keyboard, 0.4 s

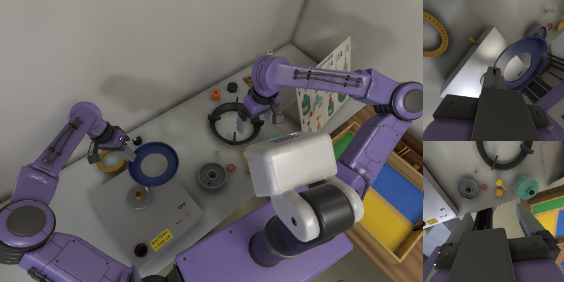R 164 648 459, 0 100 0, 87 0 49, 94. L -236 781 398, 42 90 -10, 87 -43 -23, 4. Base. Camera 950, 4 86 51, 100 -5 0

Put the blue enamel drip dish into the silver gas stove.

L> a28 f23 s41 e13 x4
